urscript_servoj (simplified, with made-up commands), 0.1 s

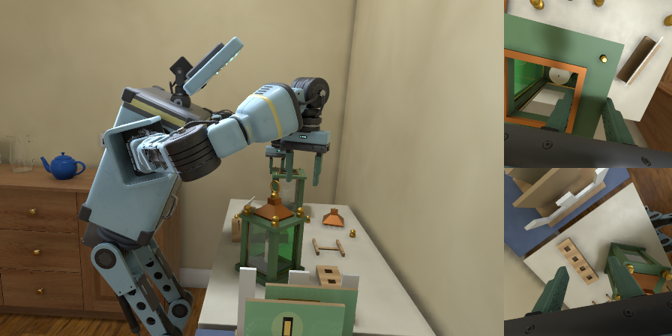R joints 129 61 -80 92 100 -114 145, 476 -399 389, 0 0 -100, -93 36 -1, 56. L joints 113 73 -92 104 -90 90 -59, 456 427 197, 0 0 -100, -100 0 0, 39. Torso joints 448. Base. Camera 363 -1275 622, -1 97 -24, 100 3 5
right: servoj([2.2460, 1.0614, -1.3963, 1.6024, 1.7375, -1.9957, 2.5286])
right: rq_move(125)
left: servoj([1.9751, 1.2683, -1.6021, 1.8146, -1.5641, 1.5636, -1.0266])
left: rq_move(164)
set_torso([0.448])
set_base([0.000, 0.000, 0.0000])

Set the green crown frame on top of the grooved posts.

left: rq_move(127)
